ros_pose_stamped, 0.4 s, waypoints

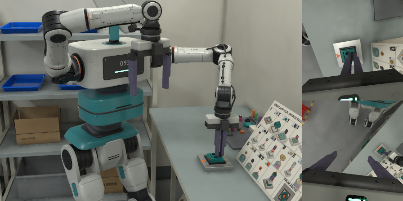R 430 -93 1166, 0 0 -100, 0 100 0, 128. L 467 255 834, 0 0 -100, 51 86 0, 9. Base. Camera 1350 -830 1514, -74 60 -31, 62 78 1
right_pose: {position: {x: 0.4303, y: -0.0926, z: 1.1659}, orientation: {x: 0.000, y: -1.000, z: 0.000, w: 0.000}}
right_gripper: {position: 0.1280}
left_pose: {position: {x: 0.4672, y: 0.2547, z: 0.8339}, orientation: {x: 0.264, y: 0.964, z: -0.001, w: 0.003}}
left_gripper: {position: 0.0089}
base: {forward: 0.0000, left: 0.0000, turn_left: 0.000}

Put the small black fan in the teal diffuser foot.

right_pose: {position: {x: 0.4307, y: -0.0925, z: 1.1657}, orientation: {x: 0.000, y: -1.000, z: 0.000, w: 0.000}}
left_pose: {position: {x: 0.4672, y: 0.2547, z: 0.8330}, orientation: {x: 0.264, y: 0.964, z: -0.001, w: 0.002}}
left_gripper: {position: 0.0239}
